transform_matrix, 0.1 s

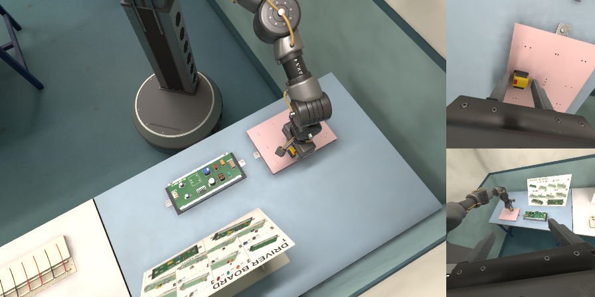R 333 48 613, 28 78 -56, 92 -39 -9, 110. L 389 696 50, 0 -1 -100, -72 -69 0, 46. Camera 787 626 1037, -33 -16 -93, -26 96 -7
right matrix: 0.290 0.916 0.277 0.333 0.490 -0.391 0.779 0.048 0.822 -0.090 -0.562 0.613; gripper: 0.110
left matrix: 0.690 -0.724 0.003 0.389 -0.724 -0.690 -0.005 0.696 0.006 0.001 -1.000 0.050; gripper: 0.046

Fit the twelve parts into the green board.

right matrix: 0.290 0.916 0.278 0.333 0.489 -0.392 0.779 0.048 0.822 -0.090 -0.562 0.613
left matrix: 0.690 -0.724 0.004 0.389 -0.724 -0.690 -0.001 0.696 0.004 -0.002 -1.000 0.042
